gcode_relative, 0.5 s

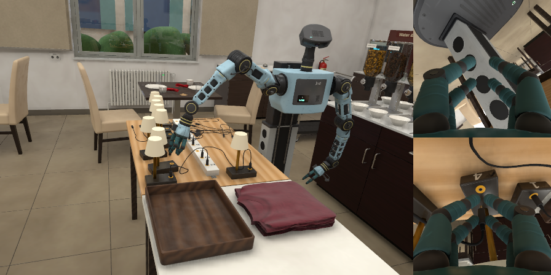R 187 -762 895, 10 -36 -93, 99 0 10, 4, tips 18 -10 131, 19 10 131, -19 11 132, -19 -12 132. L -26 223 508, -10 -77 -63, 66 -53 53, 17, tips 19 17 131, 19 -17 131, -19 -16 131, -19 17 131. Base. Camera 1447 -1061 1465, -88 32 -36, 31 95 7

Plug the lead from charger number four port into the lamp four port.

T1 G91 G1 X0.1 Y0.6 Z-1.6 A0.0 B0.0 C0.0 S3.9
T1 M100 (middle) 0.0 -0.9 -0.4
T1 M100 (ring) 0.0 2.8 -2.1
T2 G91 G1 X0.0 Y0.0 Z0.0 A0.0 B0.0 C0.0 S17.6
